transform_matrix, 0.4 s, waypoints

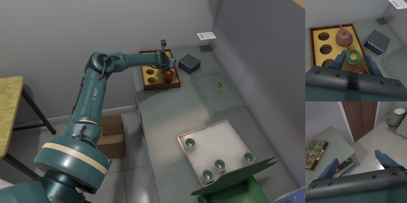R 455 -351 934, 77 2 -63, 3 -100 1, 110. L 100 916 762, 2 73 -69, 100 -3 0, 60. Base. Camera 275 107 1479, -18 58 -79, 95 33 2
right matrix: 0.633 0.030 0.774 0.455 0.025 -1.000 0.018 -0.351 0.774 0.008 -0.633 0.934; gripper: 0.110
left matrix: 0.020 1.000 0.024 0.100 0.687 -0.031 0.726 0.916 0.726 0.002 -0.688 0.762; gripper: 0.060
base: 0.000 0.000 0.000

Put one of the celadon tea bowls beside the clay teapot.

right matrix: 0.633 0.030 0.774 0.455 0.025 -1.000 0.019 -0.351 0.774 0.007 -0.633 0.934
left matrix: 0.276 0.916 0.291 0.166 0.626 -0.401 0.668 0.796 0.729 -0.002 -0.685 0.801; gripper: 0.062
